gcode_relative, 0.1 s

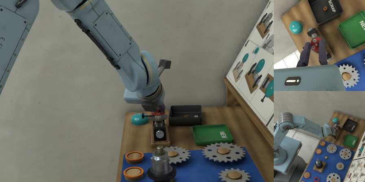R 472 374 90, 26 65 -72, 93 -38 0, 24. Camera 440 -597 440, -3 96 -29, 100 0 -8

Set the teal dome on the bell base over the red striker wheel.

G91 G1 X-0.8 Y0.5 Z6.1 A-0.8 B-0.7 C1.0 S64.1
